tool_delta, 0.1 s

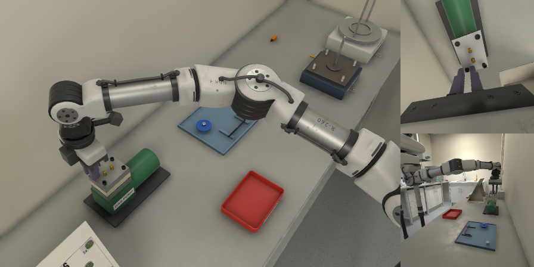R -235 720 508, 1 100 0, 73 -1 -68, 15. Base. Camera 866, 2 75 66, 100 -3 0

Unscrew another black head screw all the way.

R500500503500500537500 B500500500
